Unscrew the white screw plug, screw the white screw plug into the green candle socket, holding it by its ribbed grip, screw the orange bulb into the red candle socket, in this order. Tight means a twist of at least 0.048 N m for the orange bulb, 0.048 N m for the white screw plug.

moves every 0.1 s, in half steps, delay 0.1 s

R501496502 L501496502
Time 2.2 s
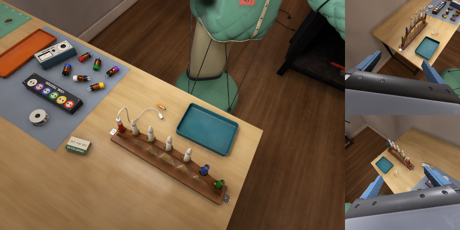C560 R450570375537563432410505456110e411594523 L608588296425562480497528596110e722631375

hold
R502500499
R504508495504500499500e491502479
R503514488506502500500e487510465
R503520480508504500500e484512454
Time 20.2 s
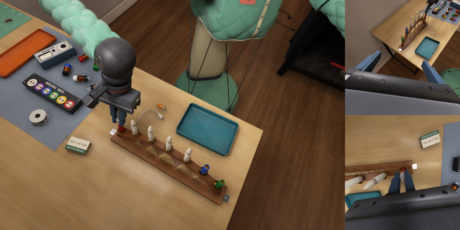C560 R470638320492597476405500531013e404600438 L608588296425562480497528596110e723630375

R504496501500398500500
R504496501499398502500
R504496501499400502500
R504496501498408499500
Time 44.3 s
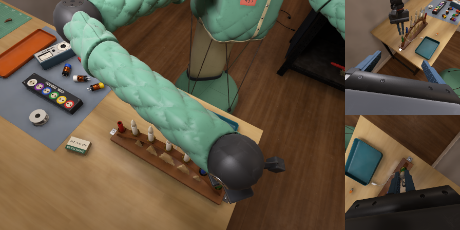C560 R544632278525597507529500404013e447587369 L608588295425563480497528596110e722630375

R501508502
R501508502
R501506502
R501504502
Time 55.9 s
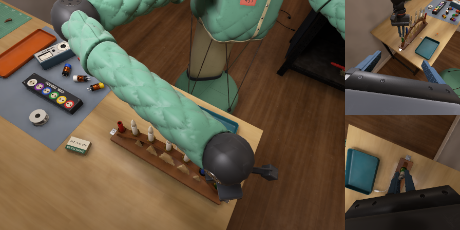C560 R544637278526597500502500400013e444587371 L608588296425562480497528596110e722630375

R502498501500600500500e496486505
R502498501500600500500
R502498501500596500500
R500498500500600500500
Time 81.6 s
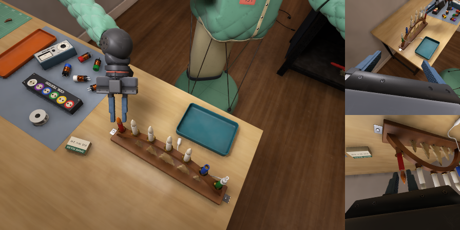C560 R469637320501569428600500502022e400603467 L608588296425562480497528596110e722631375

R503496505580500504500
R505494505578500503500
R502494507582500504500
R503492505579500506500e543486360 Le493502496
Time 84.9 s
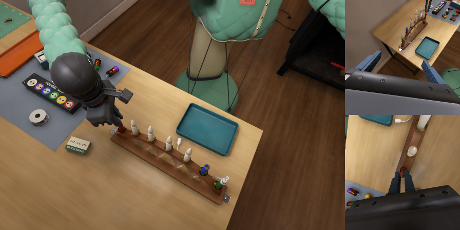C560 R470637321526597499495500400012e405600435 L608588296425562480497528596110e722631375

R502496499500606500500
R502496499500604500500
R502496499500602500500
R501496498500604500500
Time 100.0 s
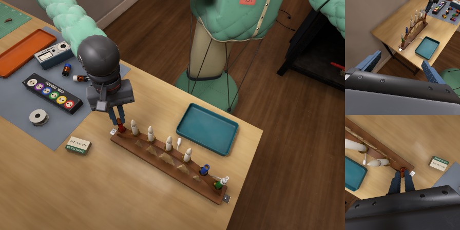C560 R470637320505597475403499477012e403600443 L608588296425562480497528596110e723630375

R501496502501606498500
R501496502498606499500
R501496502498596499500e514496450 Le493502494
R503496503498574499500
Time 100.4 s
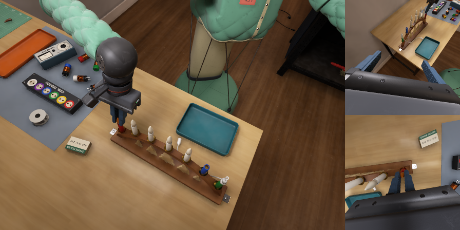C560 R469637320487596477413499549012e405601436 L608588295425563480497528596110e723630375

R501496502501568498500
R501496502500562500500
R503496503500548500500
R503496503500536500500
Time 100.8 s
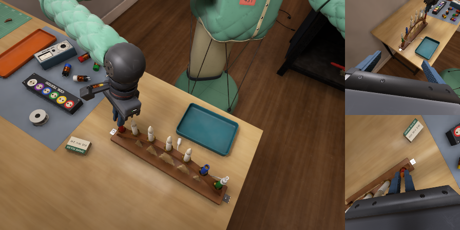C560 R469637320479597485441500581012e406600430 L608588296425563480497528596110e723630375

R501496502500526500500
R501496502500514500500
hold
hold
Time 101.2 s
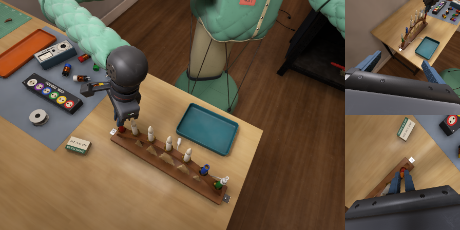C560 R469637321477597488454500589012e407599428 L608588296425563480497528596110e723630375

R501496502498502499528
hold
hold
hold
hold
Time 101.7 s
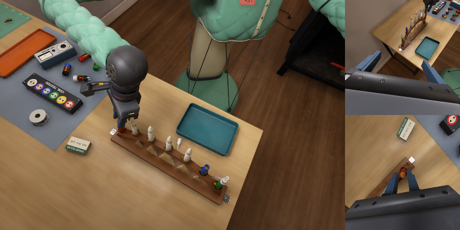C560 R469637321477597488454500589035e407599428 L608588296425563480497528596110e723630375

R501496502
R501488502
R501466502
R503442503500494500500
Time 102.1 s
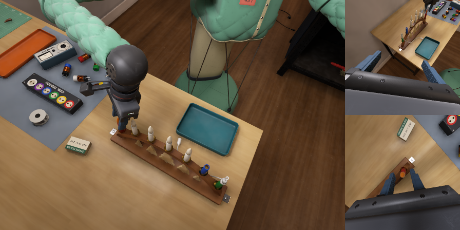C560 R469636321477597488454500589040e407599428 L608588296425563480497528596110e723630375

R506420508496482499500
R513410520494470500500
R522418541491460502500
R531434559489456503500
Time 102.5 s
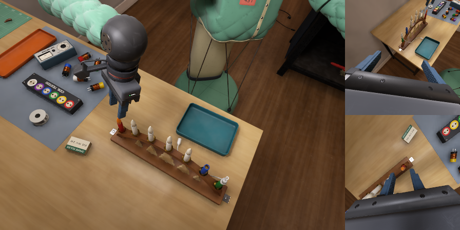C560 R471621323479596482441503581040e407598429 L608588296425562480497528596110e723630375

R538450571489456503500
R541460570488458505500
R534472557493466504500
R522482539495478503500
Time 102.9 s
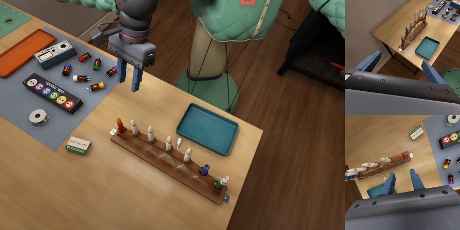C560 R479611336484593468419506559040e404598439 L608588296425562480497528596110e723630375

hold
R505496505
R501496502500500500500
hold
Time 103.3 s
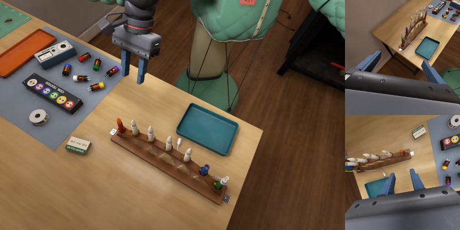C560 R481610340485593466415506553040e403599442 L608588295425563480497528596110e723630375

hold
hold
hold
hold
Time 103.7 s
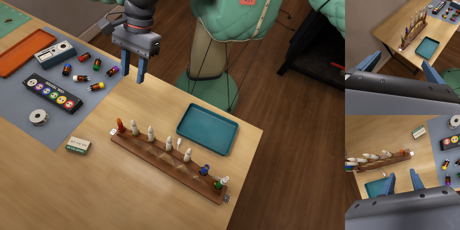C560 R481610340485593465415506553040e403599442 L608588296425562480497528596110e723630375

hold
hold
hold
hold
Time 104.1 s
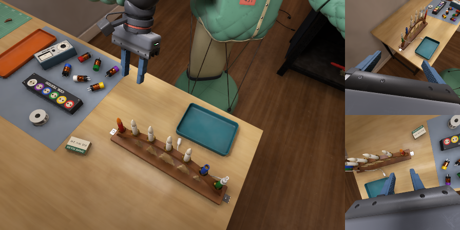C560 R481610340485593466415506553040e403599442 L608588296425563480497528596110e723630375

hold
hold
hold
hold
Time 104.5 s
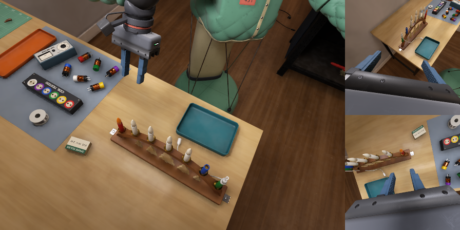C560 R481610340485593466415506553040e403599442 L608588296425563480497528596110e723630375

done
